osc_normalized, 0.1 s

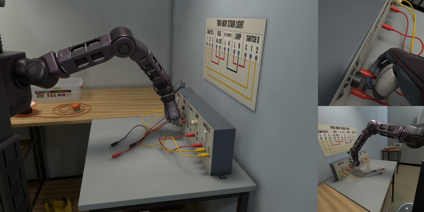R 302 -648 859, 47 -24 -85, -87 -27 -41, 4, tips 15 27 91, 15 50 92, 6 37 53, -9 36 47, -18 35 43. Base. Camera -782 -731 1309, 93 15 -32, 16 -99 0

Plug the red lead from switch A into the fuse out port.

[0.001, -0.001, -0.002, 0.000, 0.000, 0.000, 0.70, 0.001, -0.010, 0.001, -0.001, 0.013, -0.003, 0.000, 0.000, 0.016, 0.001, -0.002, 0.013, 0.001, -0.006, 0.016, 0.000, 0.000, 0.000]
